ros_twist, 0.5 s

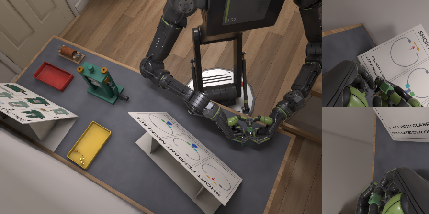R 494 -36 963, 14 99 -1, 79 -12 -61, 6, tips 18 32 106, 19 60 108, 7 45 63, -10 43 56, -22 42 51. L 491 -50 942, -8 -100 -3, -97 7 23, 5, tips 17 -32 107, 18 -62 108, 6 -43 74, -10 -40 66, -21 -39 59. Base. Camera 778 -302 1871, -43 -7 -90, 10 99 -12

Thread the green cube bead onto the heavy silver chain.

right_twist: {linear: {x: 0.000, y: -0.001, z: 0.000}, angular: {x: 0.00, y: 0.00, z: 0.00}}
right_gripper: {position: 0.000}
right_thumb: {thumb_x: 0.000, thumb_y: 0.000, thumb_z: 0.000}
right_index: {index_x: 0.000, index_y: 0.000, index_z: 0.000}
right_middle: {middle_x: 0.000, middle_y: 0.000, middle_z: 0.000}
right_ring: {ring_x: 0.000, ring_y: 0.000, ring_z: 0.000}
right_little: {little_x: 0.000, little_y: 0.000, little_z: 0.000}
left_twist: {linear: {x: -0.001, y: -0.011, z: -0.001}, angular: {x: 0.00, y: 0.00, z: 0.00}}
left_gripper: {position: 0.006}
left_thumb: {thumb_x: 0.000, thumb_y: 0.000, thumb_z: 0.000}
left_index: {index_x: 0.000, index_y: -0.002, index_z: 0.001}
left_middle: {middle_x: 0.000, middle_y: 0.000, middle_z: 0.000}
left_ring: {ring_x: 0.000, ring_y: 0.000, ring_z: 0.000}
left_little: {little_x: 0.000, little_y: 0.000, little_z: 0.000}
cmd_vel: {linear: {x: 0.000, y: 0.000}, angular: {z: 0.000}}
